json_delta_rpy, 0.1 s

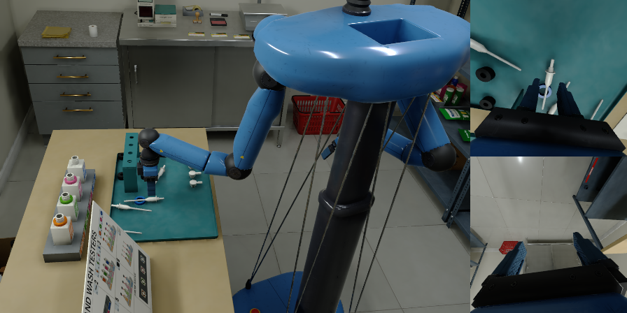R 211 -215 129, 52 0 -85, 0 100 0, 94. L 326 523 67, 0 0 -100, -97 25 0, 36. Base. Camera -945 868 1160, 72 -39 -58, -43 -90 7

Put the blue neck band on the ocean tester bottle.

{"left": {"position": {"x": 0.0, "y": 0.0, "z": -7.7}}}
